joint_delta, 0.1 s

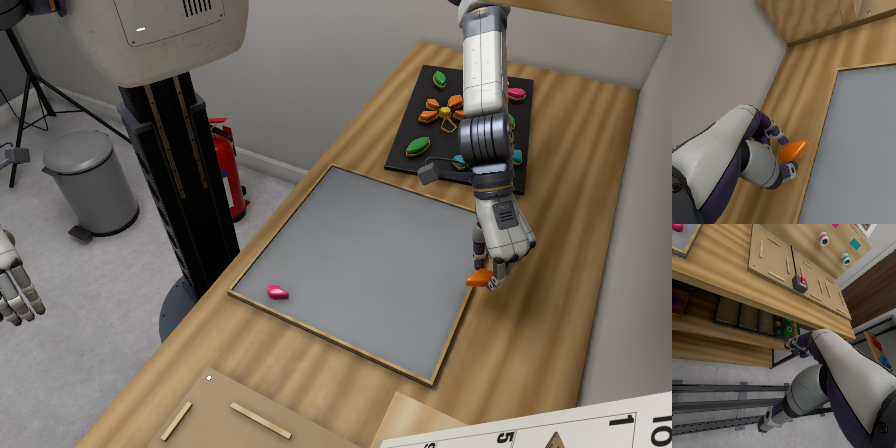R joints 80 124 -146 141 -16 -27 76, 190 -370 85, 0 0 -100, 100 0 0, 96, tips 15 -12 123, 21 106 124, 4 106 125, -13 107 122, -28 104 102. L joints 72 49 -101 87 53 -33 40, 614 242 69, 0 0 -100, -94 34 0, 14, tips 15 -27 124, 15 -68 125, 6 -45 63, -10 -43 56, -22 -41 51. Torso joints 783. Base. Camera 876 -247 724, -56 40 -73, 60 80 -2

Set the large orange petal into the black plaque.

R500500500500500500500500 L534552446486703581234486t501493499i501507499m500500500r499500500l500500500 B500500500
